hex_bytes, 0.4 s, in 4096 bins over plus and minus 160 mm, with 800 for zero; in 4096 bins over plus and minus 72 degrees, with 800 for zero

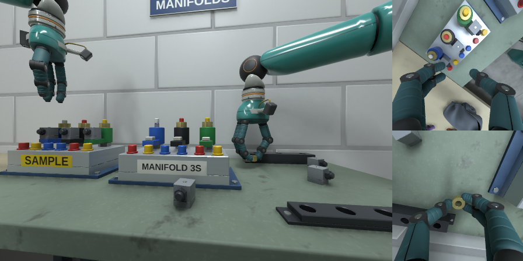R 157 67 363, 0 100 0, -99 0 -16, 17, tips 0 -18 145, 12 15 147, -12 16 147. L -357 -90 318, 0 100 1, 55 1 -83, 45, tips 0 31 145, 12 -31 147, -12 -31 146. Base. Head 6 0. Camera 104, 0 0 100, 100 0 0

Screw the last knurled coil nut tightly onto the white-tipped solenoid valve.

8068366508008027C6FD1800800800800800800800800800800800800800800800A3C800800800800800800800800800800800800800800
